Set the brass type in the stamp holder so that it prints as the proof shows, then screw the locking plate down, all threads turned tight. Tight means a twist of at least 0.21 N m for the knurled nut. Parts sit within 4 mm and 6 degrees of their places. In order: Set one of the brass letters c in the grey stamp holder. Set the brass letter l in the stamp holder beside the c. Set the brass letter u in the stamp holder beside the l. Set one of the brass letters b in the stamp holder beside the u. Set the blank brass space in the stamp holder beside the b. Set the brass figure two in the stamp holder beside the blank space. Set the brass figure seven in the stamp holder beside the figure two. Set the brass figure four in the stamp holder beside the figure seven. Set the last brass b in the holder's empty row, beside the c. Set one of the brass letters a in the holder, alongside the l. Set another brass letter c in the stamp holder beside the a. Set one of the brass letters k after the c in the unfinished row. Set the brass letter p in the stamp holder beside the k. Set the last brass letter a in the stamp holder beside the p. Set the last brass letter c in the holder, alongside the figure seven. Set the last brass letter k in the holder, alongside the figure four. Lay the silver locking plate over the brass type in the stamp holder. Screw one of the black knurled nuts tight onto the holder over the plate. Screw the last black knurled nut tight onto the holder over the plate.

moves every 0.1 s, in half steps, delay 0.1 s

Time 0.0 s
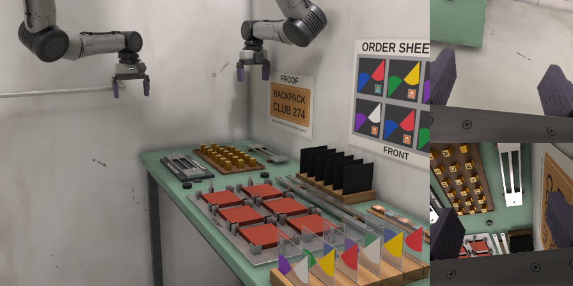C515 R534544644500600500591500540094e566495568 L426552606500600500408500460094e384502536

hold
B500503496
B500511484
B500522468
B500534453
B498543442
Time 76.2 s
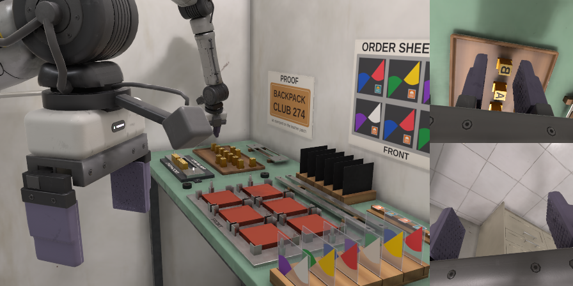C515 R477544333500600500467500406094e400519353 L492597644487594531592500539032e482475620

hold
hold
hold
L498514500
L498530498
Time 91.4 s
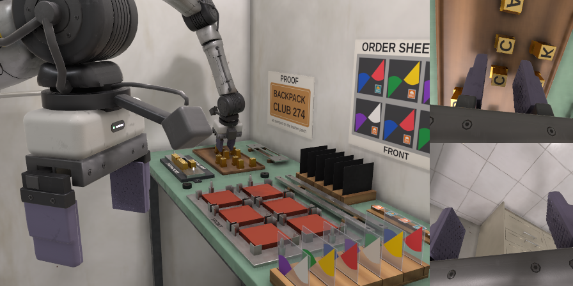C515 R477544333500600500467500406094e400519354 L506603618487594531592500539032e486483616

L500506500
hold
L502498502500500500468
hold
L500500500
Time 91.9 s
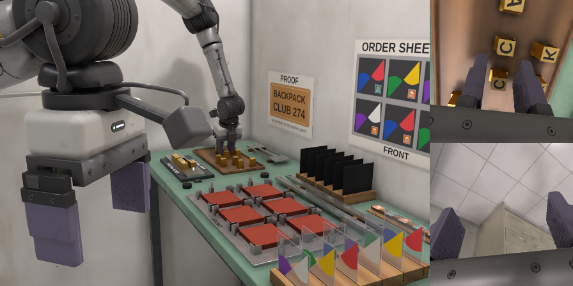C515 R477544333500600500467500406094e400519354 L506605618487594532592500538032e486485615

hold
hold
hold
hold
hold
L500476500
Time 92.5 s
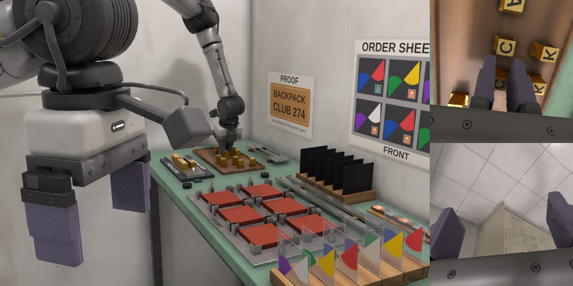C515 R477544333500600500467500406094e400519354 L506605618487594532592499538016e486485615

L496454496
L477442480
L451446456
L428460437500498500500
L419476428
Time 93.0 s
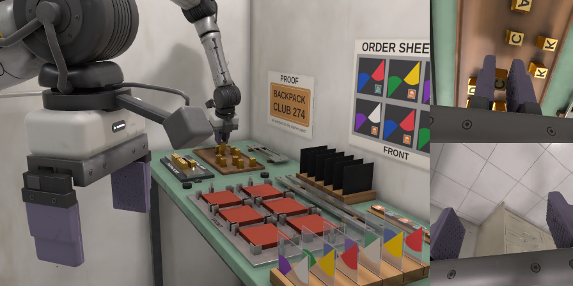C515 R477544333500600500467500406094e400519354 L501594614488594532592499538016e484475619

L415490424
L413498424
L419508428500498502500
L430518437
L459530459
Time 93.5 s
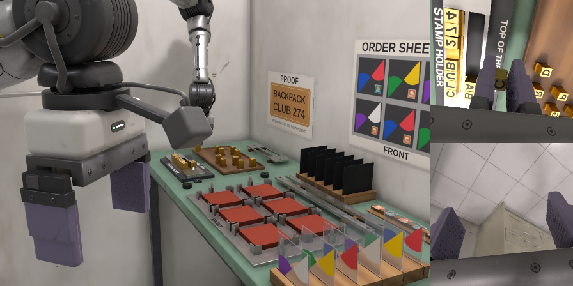C515 R477544333500600500467500406094e400519354 L479592594487594532592499540016e482477619

L487534483
L502530494e507528488
L504522496
L502514498
L500504500
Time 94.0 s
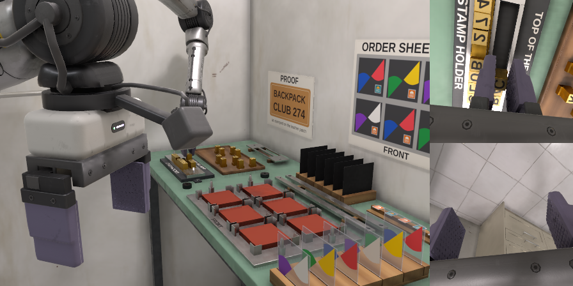C515 R477544333500600500467500406094e400519354 L474599588487594532592499540016e482486616

hold
hold
hold
L500504500
L500506500498500498500
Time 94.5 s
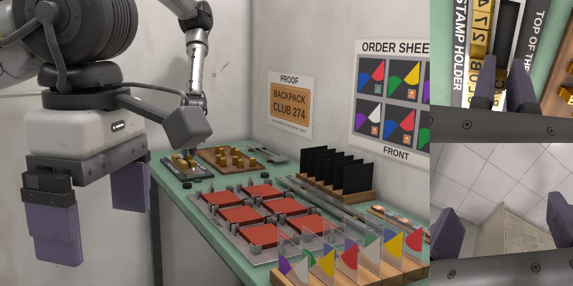C515 R477544333500600500467500406094e400519353 L474600588486594532592500540016e482487616

L500510500
L500512500
L500512498
L500508496
L502506498
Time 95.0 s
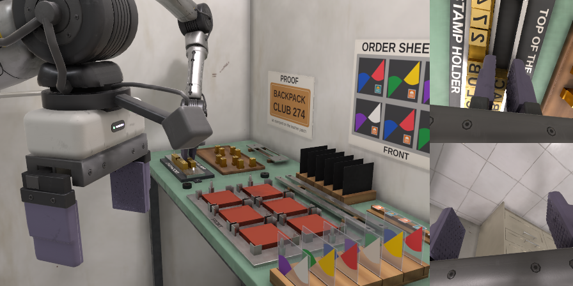C515 R477544333500600500467500406094e400519353 L474603588487594531592499540016e482489616

L502504498
hold
L500500498
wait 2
L500500500500500500510
L500500500500500500503
hold
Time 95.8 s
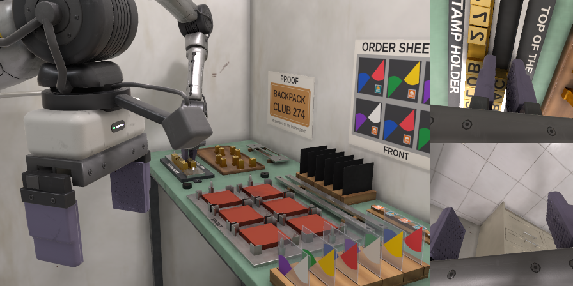C515 R477544333500600500467500406094e400519353 L474603588487594531592499540016e482490615

hold
hold
hold
hold
L500478500
L504458504500500500513
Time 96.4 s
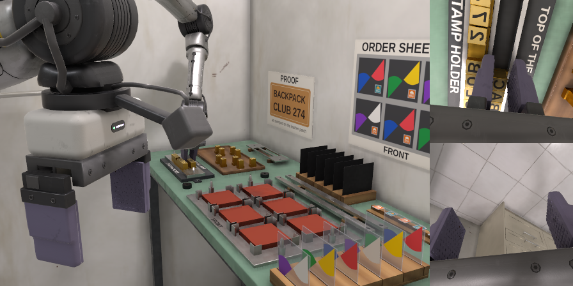C515 R477544333500600500467500406094e400519353 L474603588487594531592499540019e482490615

L528454526
L557464546
L578478564
L585490570
L589498574500502502500
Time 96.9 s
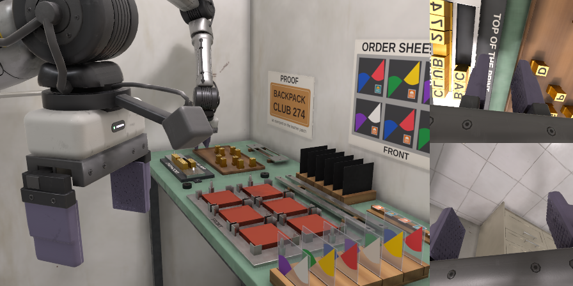C515 R477544333500600500467500406094e400519353 L487594598487594531592499540032e484478619

L591502575
L591506575
L585512572
L576516561
L563518551
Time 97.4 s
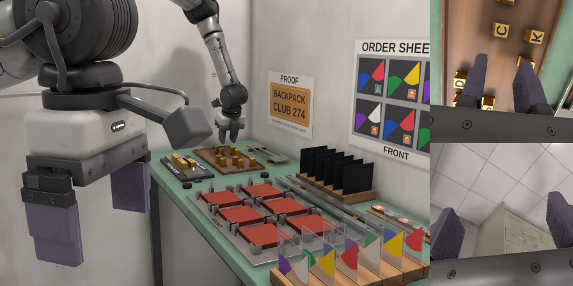C515 R477544333500600500467500406094e400519353 L510596618486594531592500539032e486477618

L536514529
hold
hold
hold
L498516500
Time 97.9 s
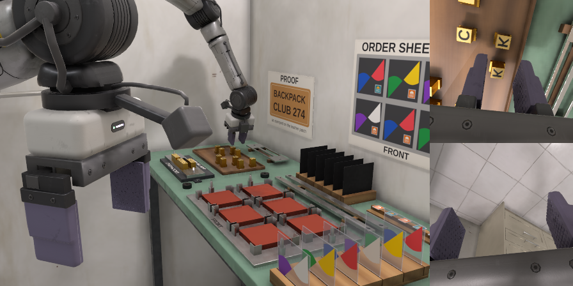C515 R477544333500600500467500406094e400519353 L517598623487594531592500539032e487481616

L498530500500502500500
L498536498
L500530500
L502518500
hold
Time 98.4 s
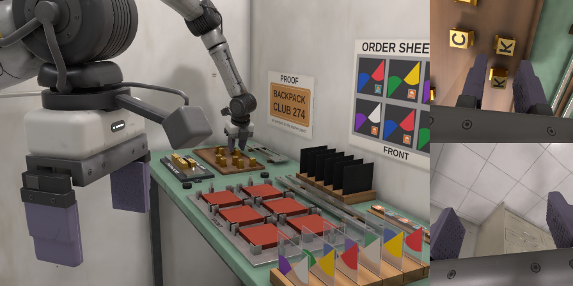C515 R477544333500600500467500406094e400519353 L516604623487594531592500538032e488487614

hold
L500498500500500500468
hold
L500500500
hold
hold
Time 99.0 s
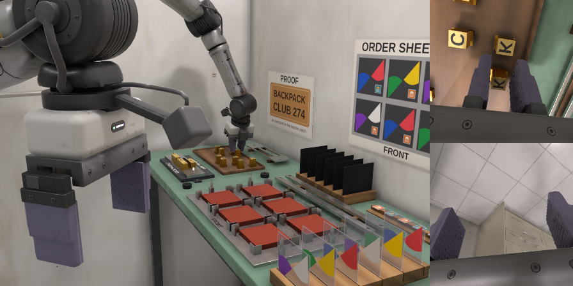C515 R477544333500600500467500406094e400519353 L516605623487594531592500538020e488488613

hold
hold
hold
L500478500
L494454498
L475442484
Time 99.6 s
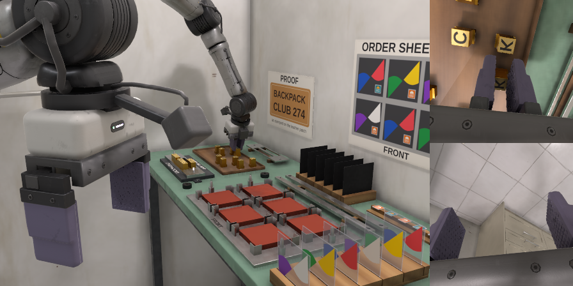C515 R476544333500600500467500406094e400519353 L516602622487594531592500538016e488486614

L446448466
L423462450500498500500
L412476444
L408488439
L406494439
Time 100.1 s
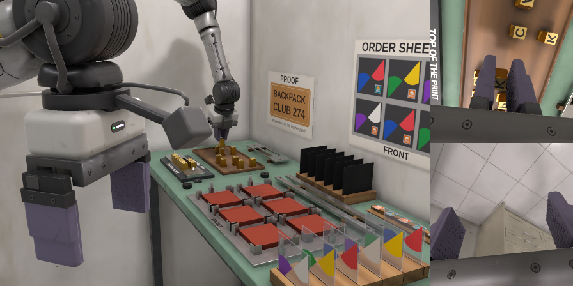C515 R477544333500600500467500406094e400519353 L502592613487594532592499539016e484473619

L406498439
L410502440
L414510442
L425518449500498500500
L456528467
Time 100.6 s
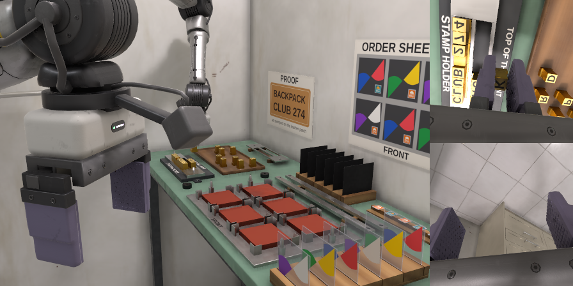C515 R477544333500600500467500406094e400519353 L476592596487594532592499539016e482476620

L487534485
L502530496e507528488
L502522496
L504512498
hold
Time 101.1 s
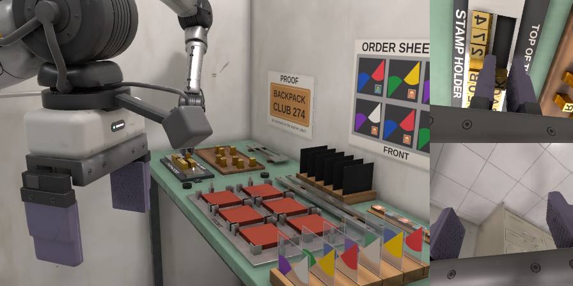C515 R477544333500600500467500406094e400519354 L472599592487594532592499540016e482484617

hold
L500500500
hold
L500502500
L500506500
L500510498
L500512498
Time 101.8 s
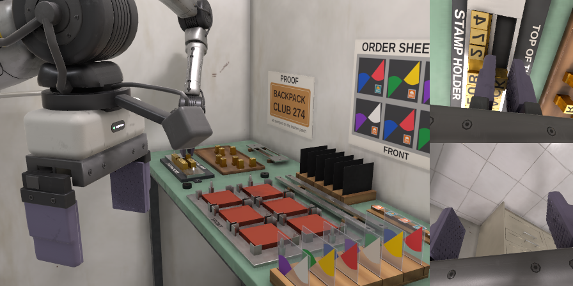C515 R477544333500600500467500406094e400519354 L473601592487594532592499540016e482486617

L502512498
L502510498
L502506496498500500500
L500502496
hold
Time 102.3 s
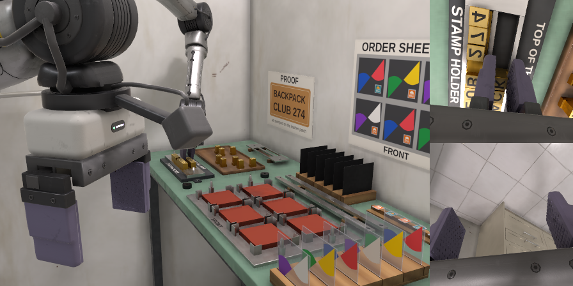C515 R477544333500600500467500406094e400519354 L473603591487594531592500540016e482488616

L500500500
hold
hold
L500500500500500500510
L500500500500500500503
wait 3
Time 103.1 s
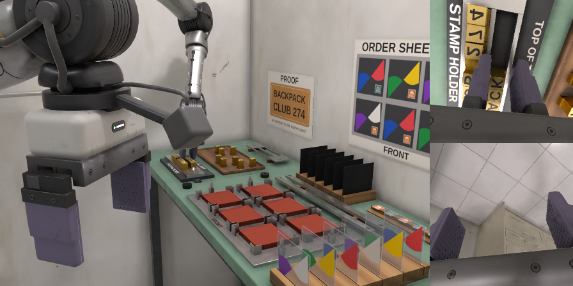C515 R477544334500600500467500406094e400519354 L473603591487594531592499540026e482488616

hold
hold
hold
hold
L500478500
L506458500500500500513
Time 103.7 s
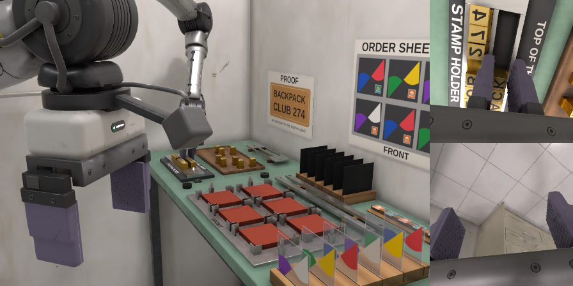C515 R477544333500600500467500406094e400519354 L473603591487594531592500540019e482488616

L535454509
L571464515
L597478519
L609492520502502502500
L613504522
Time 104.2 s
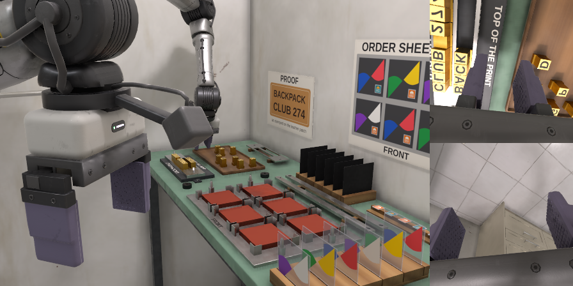C515 R477544333500600500467500406094e400519354 L488594594487594531592500540032e484479618

L611510520
L595518519
L575522513
L543516509
L516504503500502498500
